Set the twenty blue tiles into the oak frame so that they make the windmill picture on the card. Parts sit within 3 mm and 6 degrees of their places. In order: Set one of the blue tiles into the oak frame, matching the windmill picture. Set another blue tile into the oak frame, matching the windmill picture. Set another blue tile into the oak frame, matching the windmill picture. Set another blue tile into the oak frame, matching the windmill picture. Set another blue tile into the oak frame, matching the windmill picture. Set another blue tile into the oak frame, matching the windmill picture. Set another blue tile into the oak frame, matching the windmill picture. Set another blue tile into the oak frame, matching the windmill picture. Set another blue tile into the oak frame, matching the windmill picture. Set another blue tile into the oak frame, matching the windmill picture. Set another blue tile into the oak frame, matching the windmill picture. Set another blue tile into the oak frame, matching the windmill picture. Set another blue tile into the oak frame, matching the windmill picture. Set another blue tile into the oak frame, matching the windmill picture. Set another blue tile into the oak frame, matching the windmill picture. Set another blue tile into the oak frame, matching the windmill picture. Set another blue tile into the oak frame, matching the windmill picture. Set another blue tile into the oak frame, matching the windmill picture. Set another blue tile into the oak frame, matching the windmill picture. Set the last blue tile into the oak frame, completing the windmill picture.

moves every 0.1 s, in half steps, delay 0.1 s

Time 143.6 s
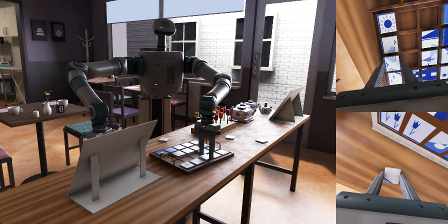C514 R424643531500600500461500408051e381538596 L549637548502600499436502577051e581553627

L487508504497500492500
L492508503506500508500
L493514501510500521500
L494514503509500523500
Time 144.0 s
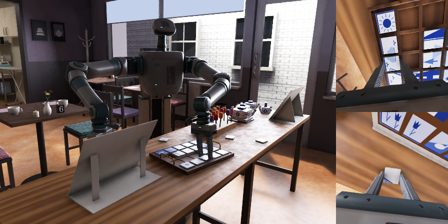C514 R424643531500600500461500408051e381538596 L548638548510599496436510576051e579552626

hold
L494512503
hold
hold
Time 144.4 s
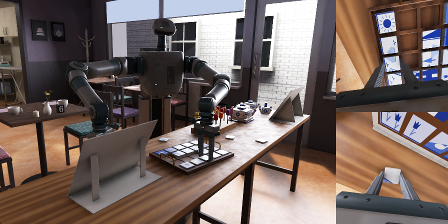C514 R424643531500600500461500408051e381538596 L548638548502600499436502577051e579554626

L497498503
L500486503
L503482503501500504500
L506482503500500500500
L503496506494500489500
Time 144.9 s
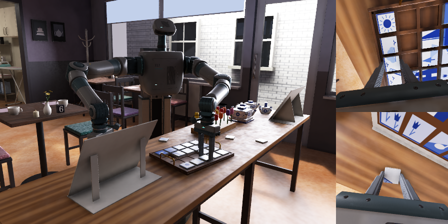C514 R424643531500600500461500408051e381538596 L548637548501600500436501577051e580554627

L500510506489500477500
L492512506
L486508503497500492500
L490508501504500510500
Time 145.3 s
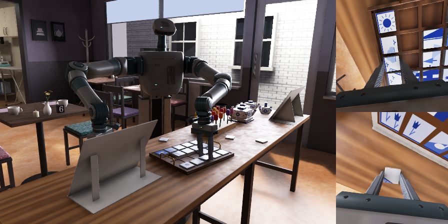C514 R424643531500600500461500408051e381538596 L548638549510599495436510576051e580553626

L493514501511500523500
L494514503509500523500
hold
L494508503
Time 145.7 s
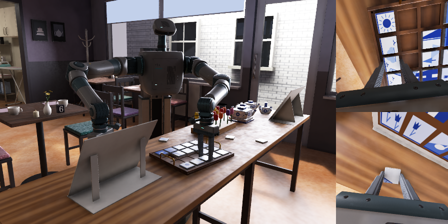C514 R425643531500600500461500408051e381538596 L548639549502600500436501577051e579555626

hold
hold
hold
L496496501e496498499
L501486501e503492500
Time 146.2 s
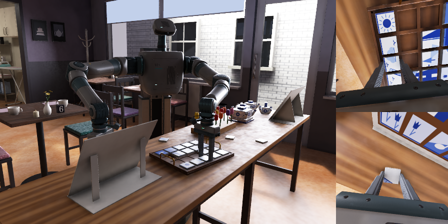C514 R424643531500600500461500408051e381538596 L548639549501600500436500577051e578555626

L504480501e506490500
L507480501497500500500e507490501
L506492503493500490500e501492499
L503508506489500477500e493494496
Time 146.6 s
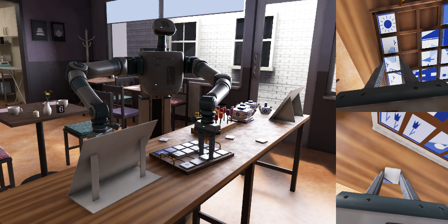C514 R424643531500600500461500408051e381538596 L549637548501600499436501577051e580553626

L493512504
L487508504497500492500
L490508501504500510500
L494514503510500521500
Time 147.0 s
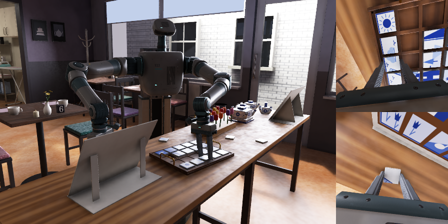C514 R424643531500600500461500408051e381538596 L548638548511599495436511576051e580552626

L496514501509500523500
hold
hold
hold
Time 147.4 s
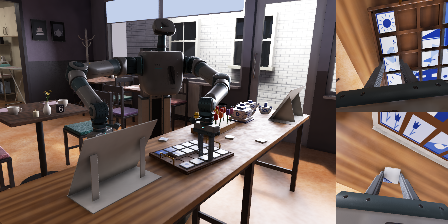C514 R424642532500600500461500408051e381538596 L548638548502600499436502577051e579554626

R501498501
hold
L497504503
L499492501501500504500
L503484503
L504482504
